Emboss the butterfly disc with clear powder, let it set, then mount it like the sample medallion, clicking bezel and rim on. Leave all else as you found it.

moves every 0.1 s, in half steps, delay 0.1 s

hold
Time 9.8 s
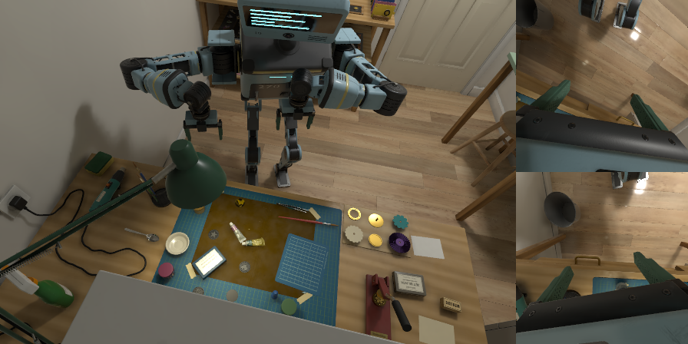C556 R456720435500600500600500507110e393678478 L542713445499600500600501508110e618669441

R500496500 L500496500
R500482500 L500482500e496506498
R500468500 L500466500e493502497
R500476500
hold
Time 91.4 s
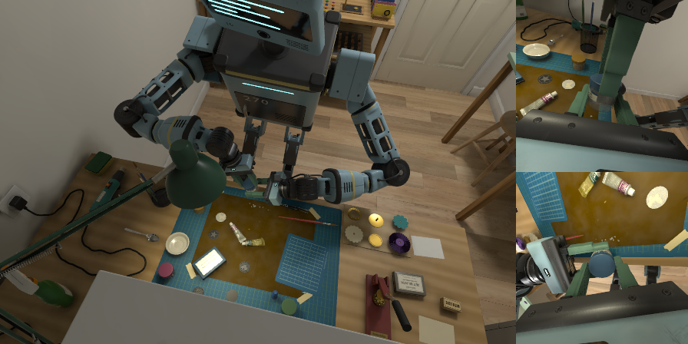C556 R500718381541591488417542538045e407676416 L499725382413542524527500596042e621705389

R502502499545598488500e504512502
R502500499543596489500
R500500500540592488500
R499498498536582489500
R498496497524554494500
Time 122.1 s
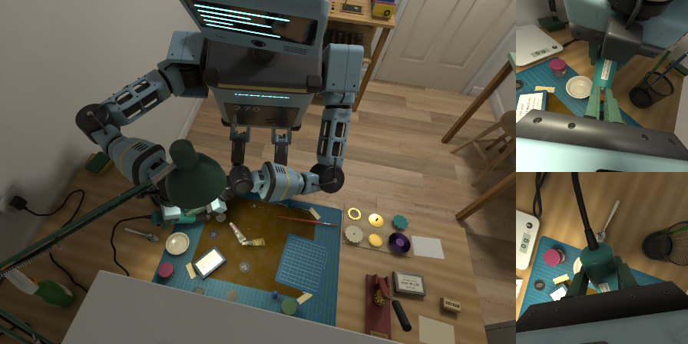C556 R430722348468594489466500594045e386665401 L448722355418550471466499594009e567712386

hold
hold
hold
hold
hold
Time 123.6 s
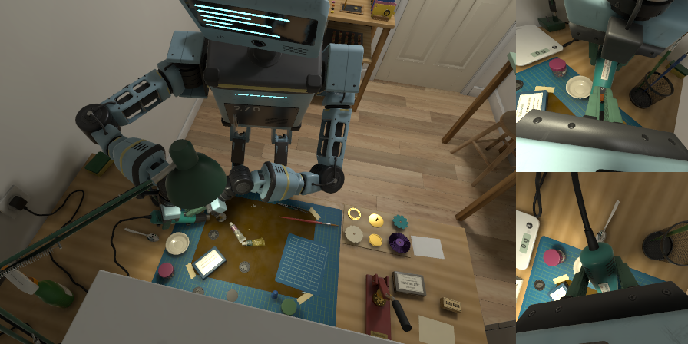C556 R430722348468594489466500594045e386665401 L448722355418550471466499594009e567712386

R500498500 L504500502
R501498502
R503498505 L508500505
R506498506 L509502506
R506498506 L509502506
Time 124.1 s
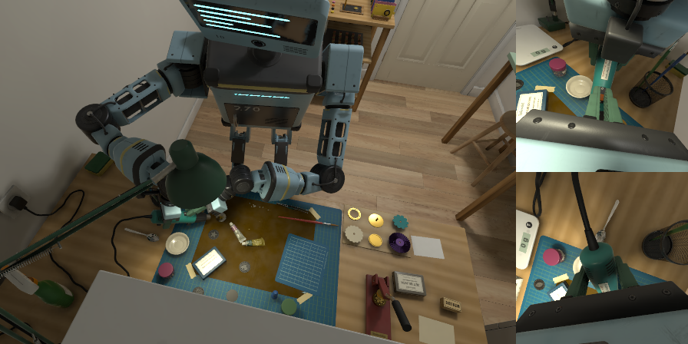C556 R431722349468594489466500594045e387666400 L449722356418550471466499594009e568713387

R506498506 L509502506
L508500505
R501498502
L504500502
R500498500
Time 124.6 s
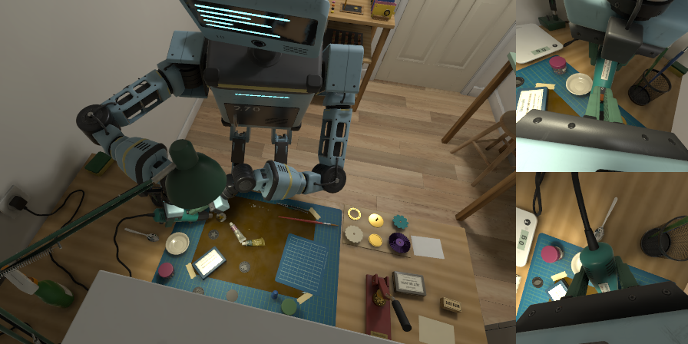C556 R432722350468594489466500594045e387666400 L450722357418550471466499594009e569713387

hold
hold
hold
hold
hold
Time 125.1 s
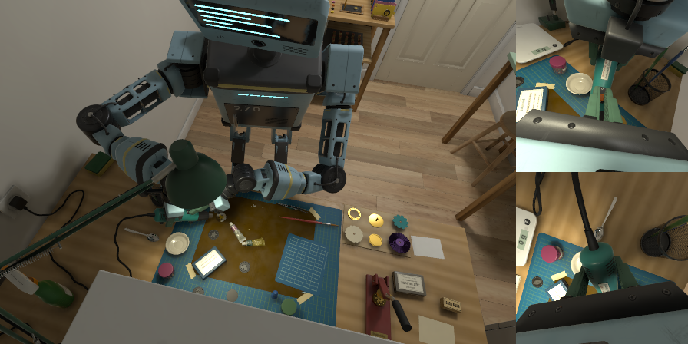C556 R433722350468594489466500594045e387666400 L451722357418550471466499594009e569713387

hold
hold
hold
hold
hold
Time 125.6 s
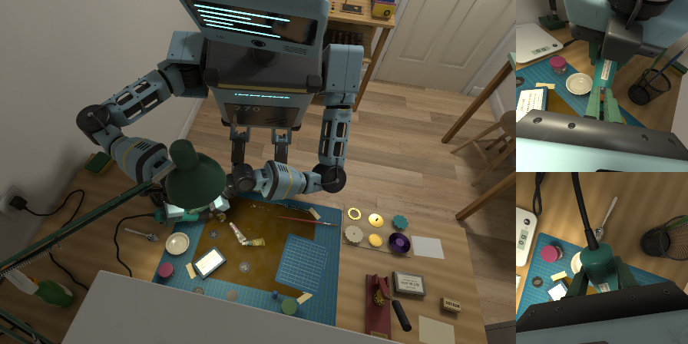C556 R433722350468594489466500594045e387666400 L451722357418550471466499594009e569713387

hold
hold
hold
hold
hold
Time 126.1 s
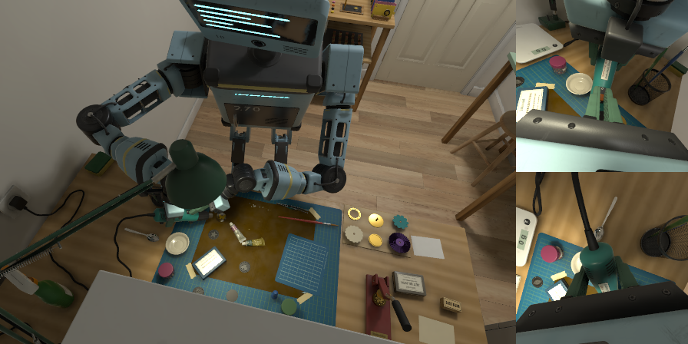C556 R433722350468594489466500594045e387666400 L451722357418550471466499594009e569713387

hold
hold
hold
hold
hold
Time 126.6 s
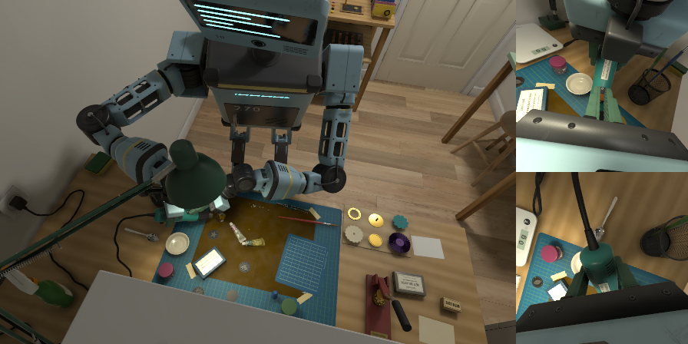C556 R433722350468594489466500594045e387666400 L451722357418550471466499594009e569713387

hold
hold
hold
hold
hold
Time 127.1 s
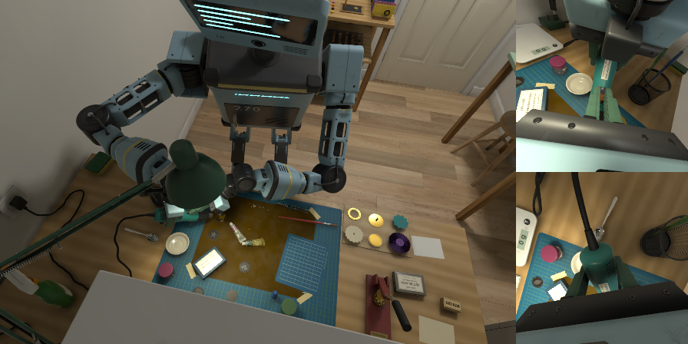C556 R433722350468594489466500594045e387666400 L451722357418550471466499594009e569713387

hold
hold
hold
hold
hold
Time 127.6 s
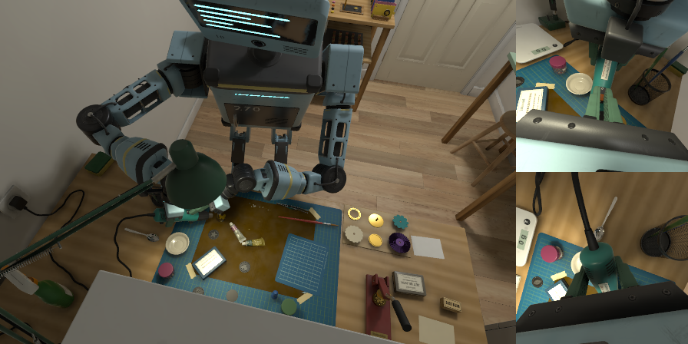C556 R433722350468594489466500594045e387666400 L451722357418550471466499594009e569713387

hold
hold
R498498501
R497498502 L499500503
R495498503 L498500504
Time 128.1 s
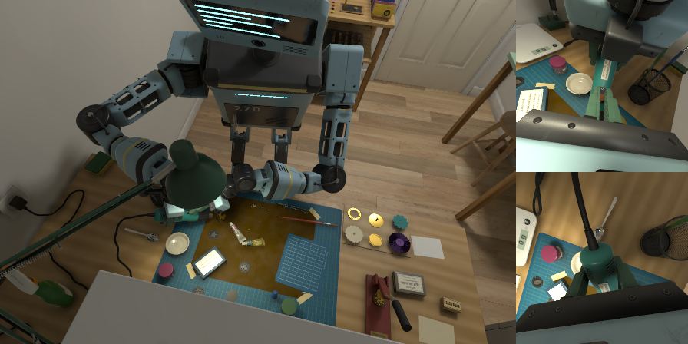C556 R433722350468594489466500594045e387666400 L451722357418550471466499594009e569713387

R494498506 L499500506
R494498506 L497502507
R494498506 L497502507
R496498505
L501500504
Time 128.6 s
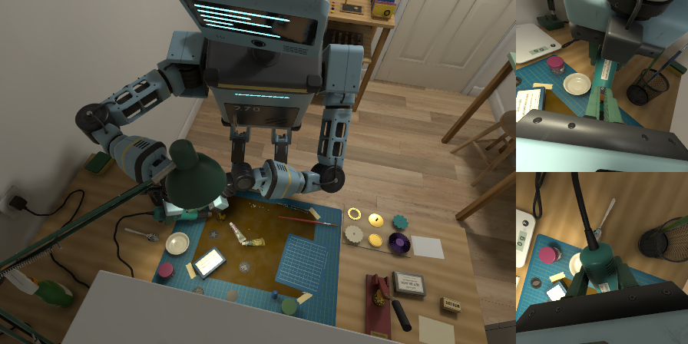C556 R432722352468594489466500594045e386666401 L449722359418550471466499594009e568714388

R498498501
hold
R497498499
hold
hold
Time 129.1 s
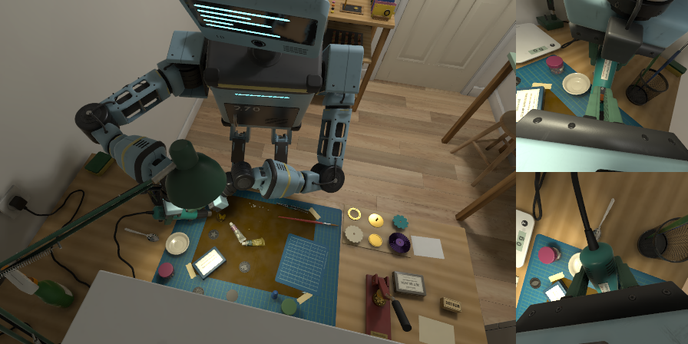C556 R431722352468594489466500594045e386666402 L449722359418550471466499594009e568714388

hold
hold
hold
hold
hold
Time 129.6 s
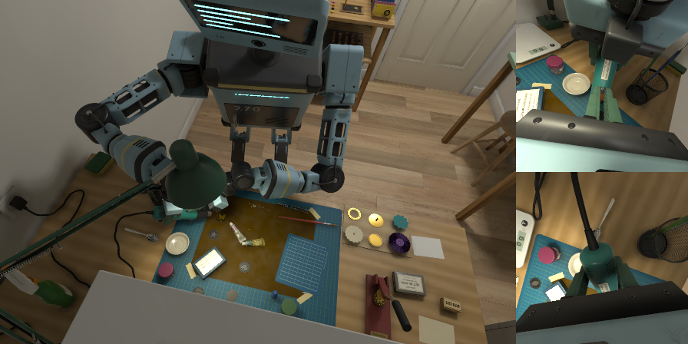C556 R431722352468594489466500594045e386666402 L449722359418550471466499594009e568714388

hold
hold
hold
hold
hold
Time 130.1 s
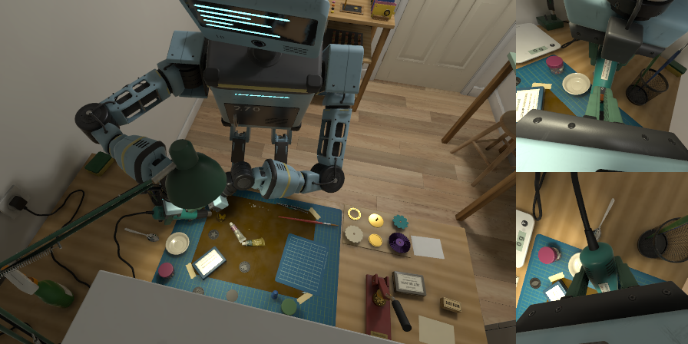C556 R431722352468594489466500594045e386666402 L449722359418550471466499594009e568714388

hold
hold
hold
hold
L500500500
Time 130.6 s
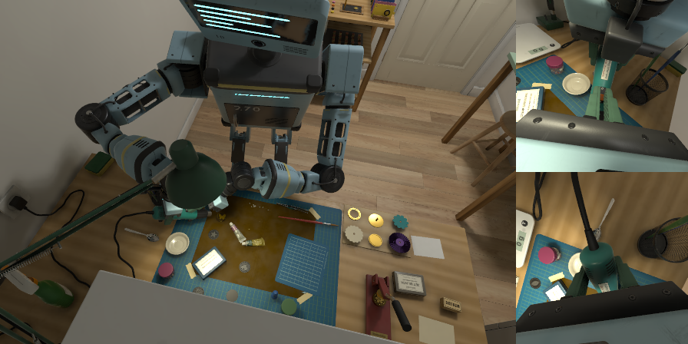C556 R431722352468594489466500594045e386666402 L449722359418550471466499594009e568714388

L497498499
L493494497
L491492497
L491492497
L493494497e496490491
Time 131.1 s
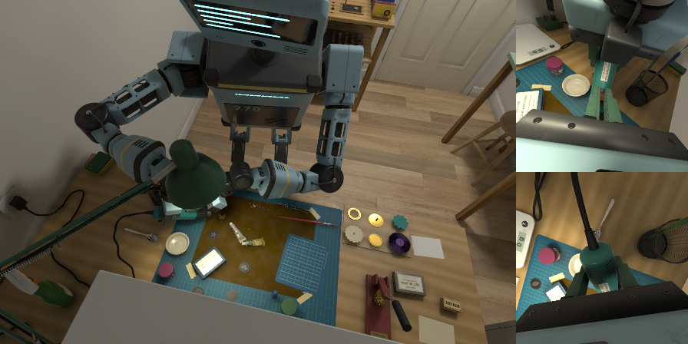C556 R431722352468594489466500594045e385666402 L448721358418550471466499594009e566713387

Le500492493
hold
hold
L498498501500500500519
hold
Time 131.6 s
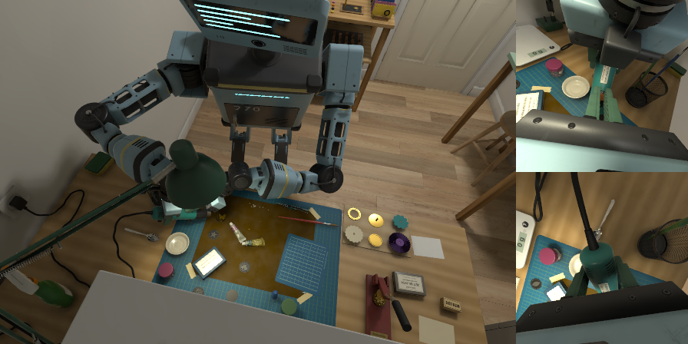C556 R431722351468594489466500594045e385666402 L447720358419550471466499594009e566712386

hold
hold
hold
L500500500
hold
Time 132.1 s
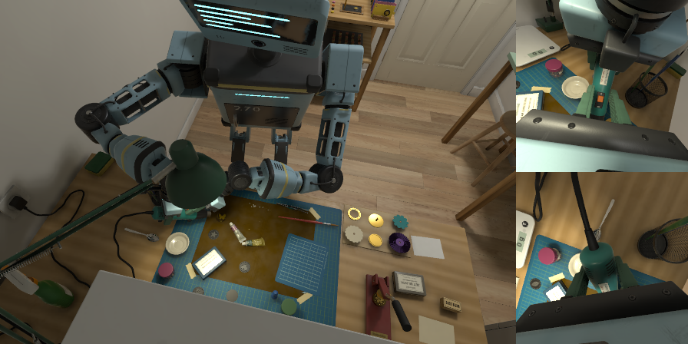C556 R431722352468594489466500594045e385666402 L447720358419550471466499594028e566712386

L508496502
L519490507
L535482510
L551478512502500499540
R494496499501502497500 L569482507504500495540
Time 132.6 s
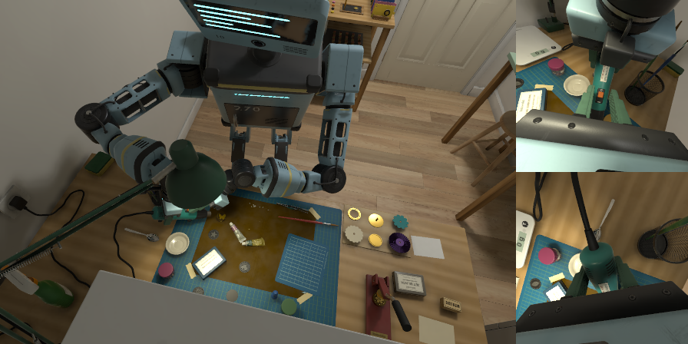C556 R431722352468594489466500594045e385666402 L453717360419550471466499594028e572712386

R485496495502502492500 L587490501505500490540
R472496490505502485500 L601498494507498486540
R462494486506502480500 L607504488508498483533e588470493
R457492482506504477500 L613506486508498483500e592462495
R455494482506504477500 L612506484510498482500
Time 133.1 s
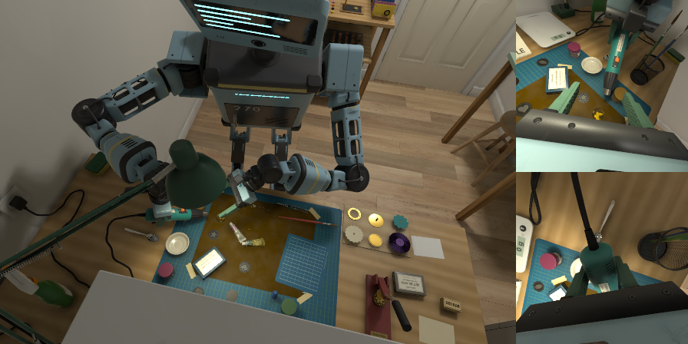C556 R424721349480598493468501595045e380665408 L479716359425561473464497593089e595706385

R453494483508502476500 L613506486510500482500
R453492483508504476500 L613504486510500482500
R455492482506504477500 L613506486509498480500
R455490482506504477500 L614506485507498481500
R450492485507502478500 L613506486508498483500
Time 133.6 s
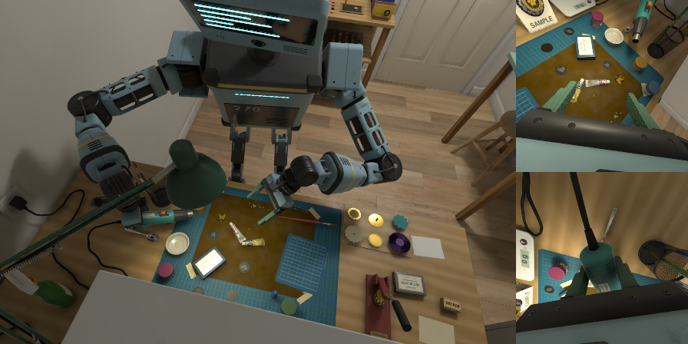C556 R411719344503600500471501596045e376664414 L510717355437575478462496592089e618696390

R444492491509502480500 L613504486510498482500
R435494499506502484500 L613506486510498482500
R424496509504500488500 L613506483508498483500e562452536
R417498516503498491500e488492522 L613506486507498481500
R415498520502498492500e489492519 L614502488509496480500
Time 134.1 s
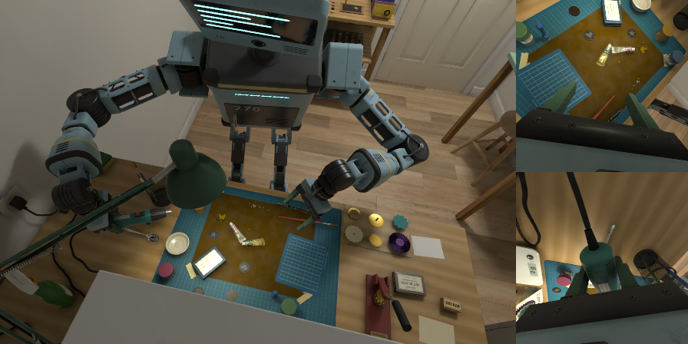C556 R393718344518598506472500596045e374664418 L542719351451585483459495591089e636684400

R415498520502496492500e492496517 L613504486510496482500
R417500523503490493500e495498510 L611506487508498483500
R423504531502476496500e495496510 L613504486507498481500
R425508542501464497500 L613502486507496481500
R431512552499454498500 L613502486508496483500
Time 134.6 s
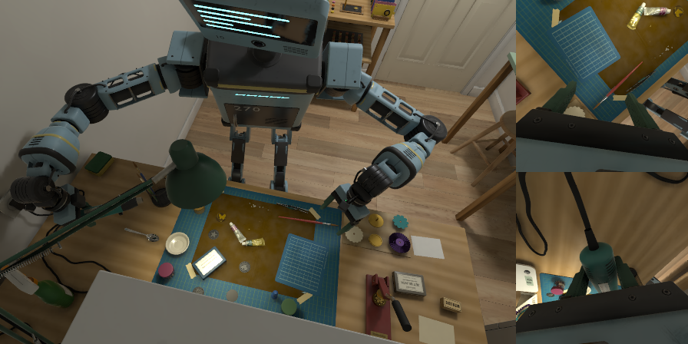C556 R370719351523597511458500591045e372663421 L573720347467594488456496590089e646675410

R441518555500446500500 L611504487508498483500
R463530560500440500500 L616504487507498481500
R488540558502438499500 L613504486507498481500
R505550559502438499500 L613504486507496481500
R517556556501442497500 L613504486507496481500
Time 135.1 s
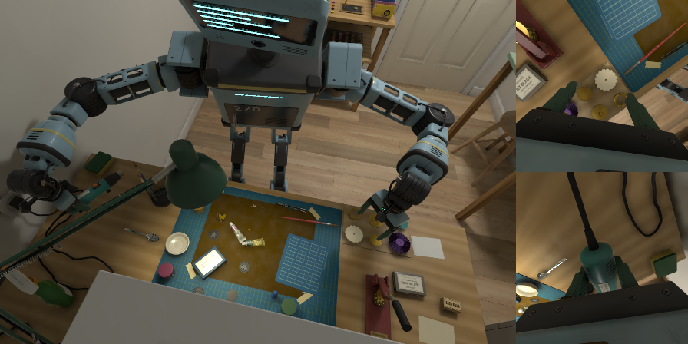C556 R359727367513597521417500556045e369664431 L605721344483598495453497588089e650670416

R518558546502454496500 L611504487507498481500
R512558530503470498500 L605510489505498482500
R507556514502486499500 L582530490503498486500
R502550503 L555548493502498489500
R500536500 L527550497
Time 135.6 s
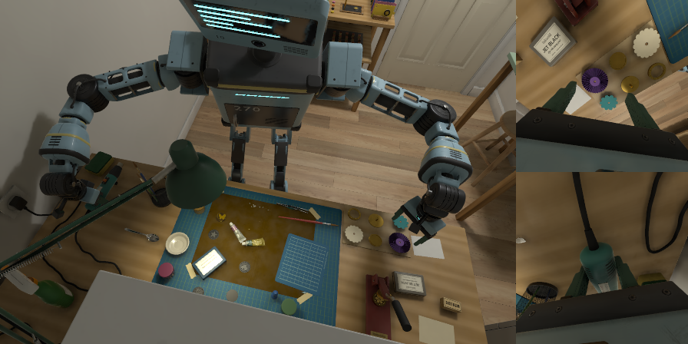C556 R362744376507597525404500527045e368668435 L632725341498600499451499587089e650670417

R502524499500500500500 L509540499
R500514500 L500522500
R500508500
hold
hold
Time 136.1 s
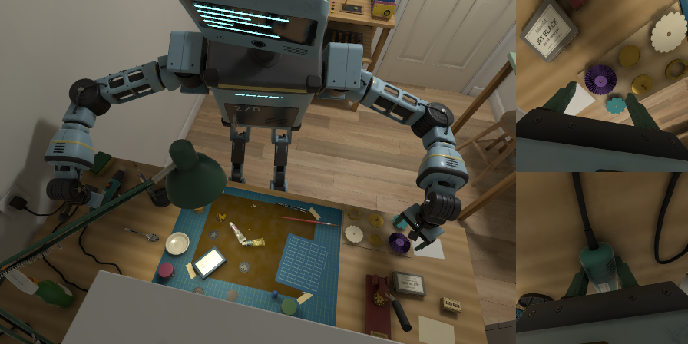C556 R362749375507597525404500527045e369669433 L634733341500600500451500587089e650672416

R500500500
hold
hold
R500502500500498500529 L502512499
L503526501
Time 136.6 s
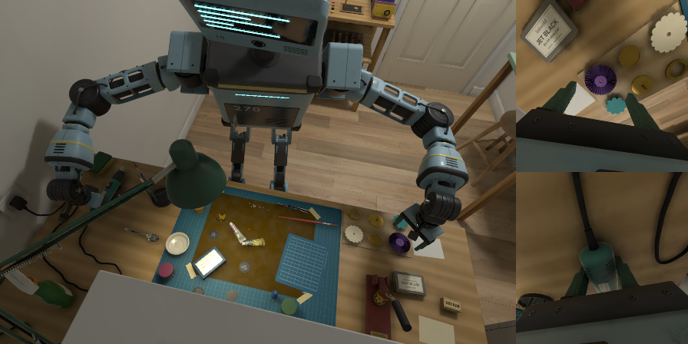C556 R362749375507597525404500527046e369669433 L634733341500600500451500587089e649672416

L503542501e497506495
L504552499
L503550498
R500496500 L500540500
R499478496 L500524500
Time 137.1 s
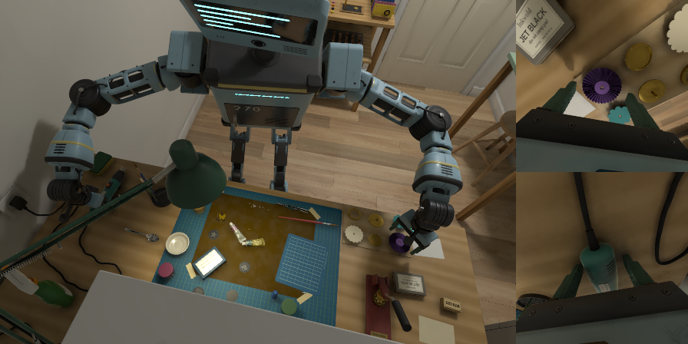C556 R362750375507597525404500527074e369669433 L635745341500600500451500587089e648675415

R497458492 L500516500
R497438488
R496424486
R495418484
R495422484
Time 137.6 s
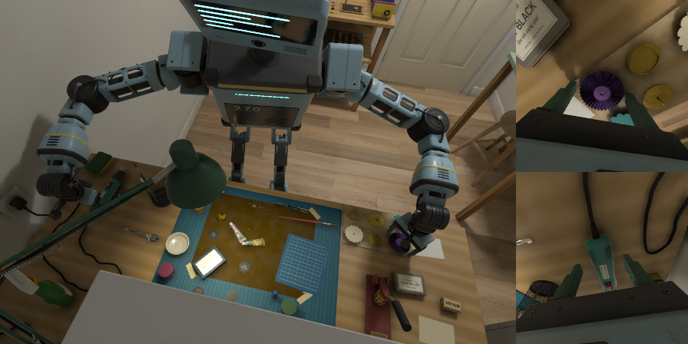C556 R362734373507597525404500527074e368665434 L635748341500600500451500587089e648676415

R497442488 L500500500
R498464494
R499484498
hold
hold
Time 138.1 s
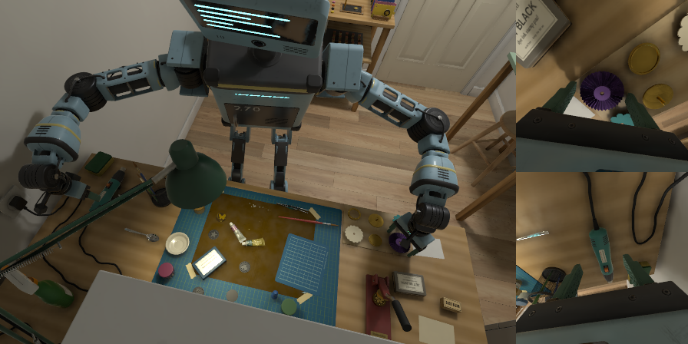C556 R361723371507597525404500527074e368663433 L635748341500600500451500587089e648676415

L500500500500500500497
hold
L500500500500500500497
hold
L500500500500500500497
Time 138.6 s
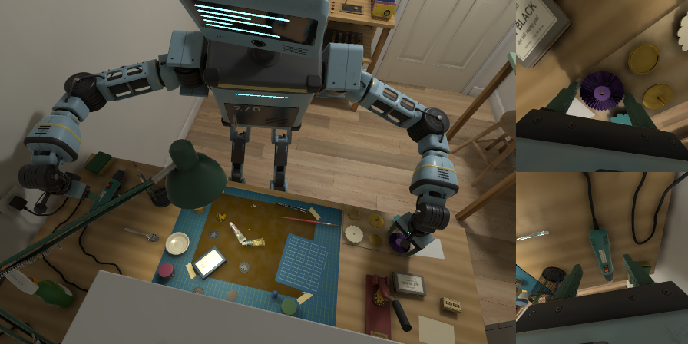C556 R361723371507597525404500527074e368663433 L635748341500600500451500587083e648676415

hold
L500500500500500500497
hold
L500500500500500500497
hold
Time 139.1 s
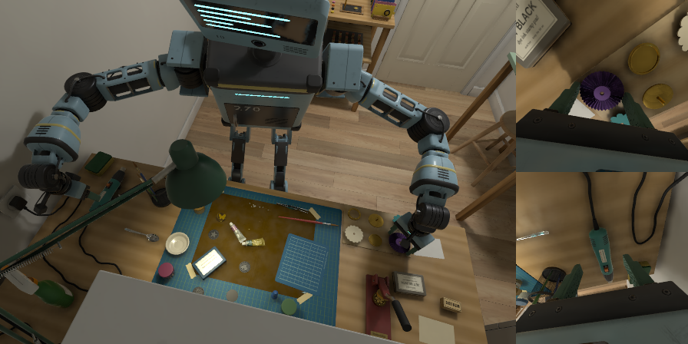C556 R361723371507597525404500527074e368663433 L635748341500600500451500587075e648676415

L500500500500500500497
hold
hold
hold
L500494500
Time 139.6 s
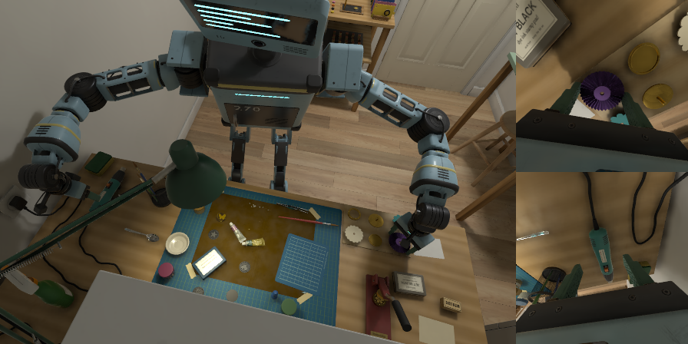C556 R361723371507597525404500527074e368663433 L635748341500600500451500587075e648676415

L500488500
L501478504
L498470511
L495470529
L491478549
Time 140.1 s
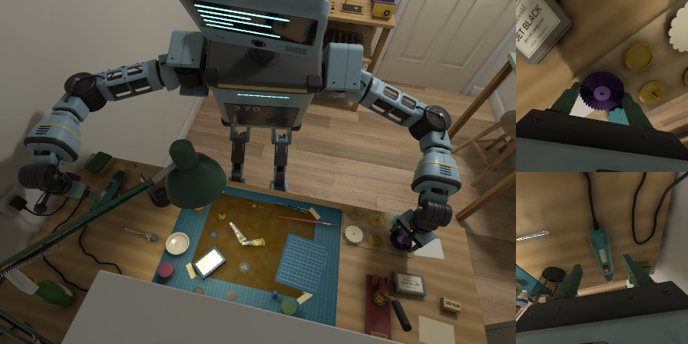C556 R361723371507597525404500527074e368663433 L634742342500600500451500587075e650672418

L489488567
L486496578
L486500581
L487500575
L491500556
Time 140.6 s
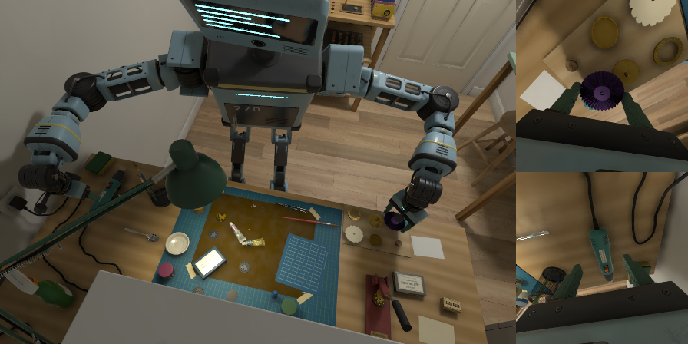C556 R361723371507597525404500527074e368663433 L631740362500600499451501587075e656661433

L494502535
L498502516
hold
hold
hold
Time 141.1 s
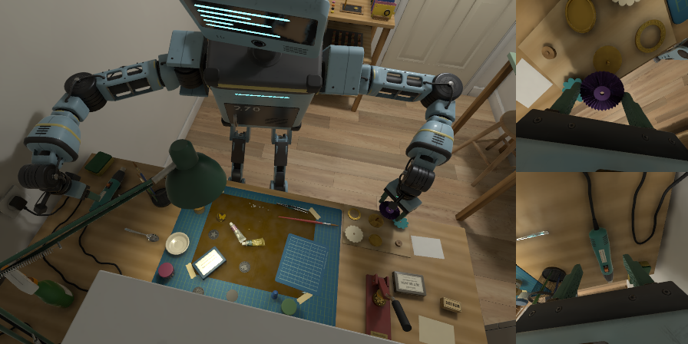C556 R361723371507597525404500527074e368663433 L630740369500600500451500587075e656658436

hold
hold
hold
L492500495
L485502491
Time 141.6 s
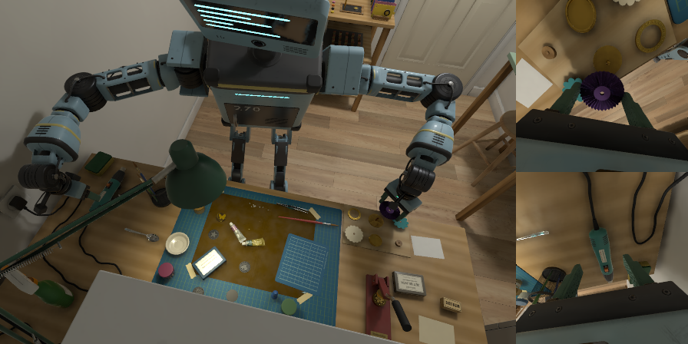C556 R361723371507597525404500527074e368663433 L630740368500600500451500587075e656658436

L472504483
L461506477
L462508479
L469508482
L482508490
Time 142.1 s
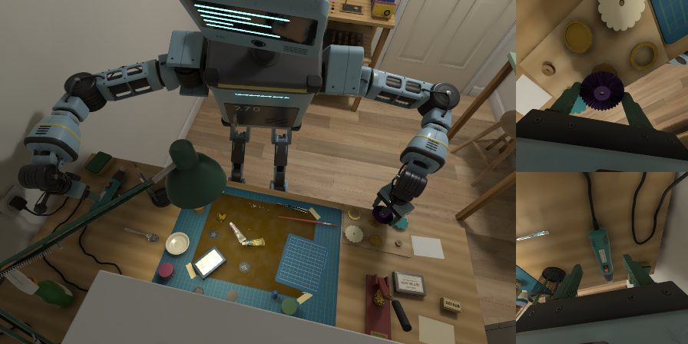C556 R361723371507597525404500527074e368663433 L622742364500600500451500587075e655665430

L492506495
L497504499
hold
hold
hold
